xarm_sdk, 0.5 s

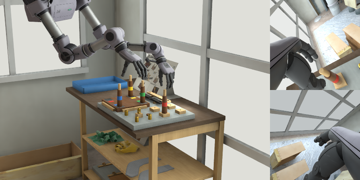R 586 -210 1235, 0 0 -100, 100 0 0, 96, tips 15 -12 123, 26 105 124, 5 106 125, -16 106 122, -40 102 103. L 605 259 1070, 0 0 -100, -82 57 0, 54, tips 15 -12 124, 24 -81 126, 5 -81 125, -11 -40 66, -27 -38 59. Base. Camera 1322 -2083 1716, -35 90 -27, 93 36 0
right.set_servo_cartesian([586.2, -209.8, 1235.2, -180.0, 0.0, 90.0])
right.set_gripper_position(850)
right.move_thumb(15.0, -12.0, 123.1)
right.move_index(25.9, 105.4, 124.4)
right.move_middle(5.0, 106.3, 125.3)
right.move_ring(-16.1, 106.2, 121.7)
right.move_little(-39.7, 102.0, 103.2)
left.set_servo_cartesian([605.2, 259.0, 1069.7, -179.8, 0.1, -125.0])
left.set_gripper_position(480)
left.move_thumb(15.2, -12.0, 124.3)
left.move_index(23.6, -81.4, 125.6)
left.move_middle(5.0, -80.9, 125.5)
left.move_ring(-11.3, -40.0, 65.8)
left.move_little(-27.0, -37.5, 59.4)
base.move(0.0, 0.0, 0.0)

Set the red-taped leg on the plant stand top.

right.set_servo_cartesian([586.3, -209.9, 1235.1, -180.0, 0.0, 90.0])
left.set_servo_cartesian([604.1, 259.6, 1001.5, -179.9, 0.1, -125.0])
left.set_gripper_position(206)
left.move_thumb(15.2, -28.3, 124.3)
left.move_index(22.1, -64.9, 125.7)
left.move_middle(5.0, -64.0, 125.5)
left.move_ring(-11.4, -40.0, 65.9)
left.move_little(-27.2, -37.2, 58.7)
base.move(0.1, -0.1, 0.0)
